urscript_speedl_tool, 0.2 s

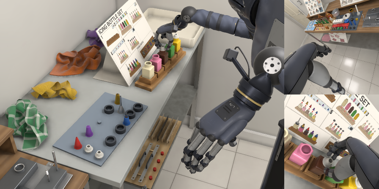R 99 865 1484, -4 100 6, -87 -6 49, 28, tips 15 23 124, 25 67 125, 6 65 124, -10 42 57, -21 41 52. L 144 561 523, 0 100 0, 90 0 44, 96, tips 15 12 123, 21 -106 124, 4 -106 125, -13 -107 122, -28 -104 102. Camera 997, 0 62 79, 100 0 0

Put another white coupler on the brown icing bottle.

speedl(in_tool([-0.002, 0.003, -0.028, 0.00, 0.00, 0.00]), a=5) # right
rq_move(142) # right
set_thumb([0.000, 0.010, 0.000]) # right
set_index([-0.006, -0.006, 0.000]) # right
set_middle([0.000, 0.009, 0.001]) # right
set_ring([0.000, -0.005, 0.017]) # right
set_little([-0.001, -0.001, 0.020]) # right
speedl(in_tool([0.000, 0.000, 0.000, 0.00, 0.00, 0.00]), a=5) # left
rq_move(0) # left
set_thumb([0.000, 0.000, 0.000]) # left
set_index([0.000, 0.000, 0.000]) # left
set_middle([0.000, 0.000, 0.000]) # left
set_ring([0.000, 0.000, 0.000]) # left
set_little([0.000, 0.000, 0.000]) # left
